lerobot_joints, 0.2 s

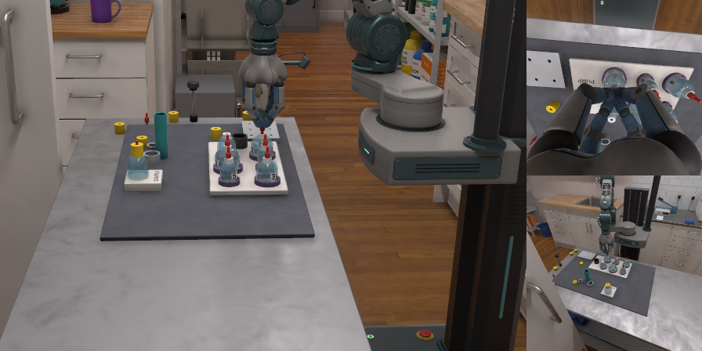R joints 69 -86 5 130 -1 44 -32, 395 -67 119, 0 1 -100, 65 76 1, 1, tips 0 -10 157, 11 0 158, 0 10 157, -9 0 157. Torso joints 590. Camera 539 1809 743, -7 -92 -38, -100 7 2
{"j1.pos": 68.7, "j2.pos": -85.7, "j3.pos": 5.3, "j4.pos": 130.2, "j5.pos": -0.8, "j6.pos": 44.3, "j7.pos": -31.8, "grip.pos": 1, "thumb_x.pos": 0.0, "thumb_y.pos": -10.1, "thumb_z.pos": 156.6, "index_x.pos": 10.5, "index_y.pos": 0.0, "index_z.pos": 157.6, "middle_x.pos": 0.0, "middle_y.pos": 9.9, "middle_z.pos": 157.2, "ring_x.pos": -9.0, "ring_y.pos": 0.0, "ring_z.pos": 157.5, "t1.pos": 589.6}

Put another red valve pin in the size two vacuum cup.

{"j1.pos": 68.6, "j2.pos": -85.6, "j3.pos": 5.9, "j4.pos": 130.5, "j5.pos": -0.8, "j6.pos": 43.3, "j7.pos": -31.7, "grip.pos": 0, "thumb_x.pos": 0.0, "thumb_y.pos": -3.1, "thumb_z.pos": 152.9, "index_x.pos": -3.4, "index_y.pos": -1.0, "index_z.pos": 149.6, "middle_x.pos": 1.0, "middle_y.pos": -0.2, "middle_z.pos": 151.4, "ring_x.pos": 4.1, "ring_y.pos": -1.0, "ring_z.pos": 149.8, "t1.pos": 589.6}
